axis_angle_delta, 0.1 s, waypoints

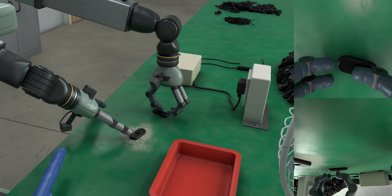R 565 112 20, 42 65 -63, -83 56 2, 126, tips 0 -76 145, 12 74 147, -12 74 147. L 684 222 11, 4 -1 -100, -96 26 -4, 20, tips 0 19 130, 12 -18 131, -12 -18 131. Camera 891 -609 475, -27 85 -44, 95 32 4

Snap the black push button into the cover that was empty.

right position: -0.2 0.2 -1.4; rotation: 0.43 0.90 0.00 6.1; gripper: 11.8; thumb: 0.0 1.6 0.6; index: 0.0 0.0 0.0; middle: 0.0 0.0 0.0
left position: 0.0 0.1 -0.6; rotation: -0.10 0.95 0.29 0.1; gripper: 2.1; thumb: 0.0 0.0 0.0; index: 0.0 0.0 0.0; middle: 0.0 0.0 -0.1
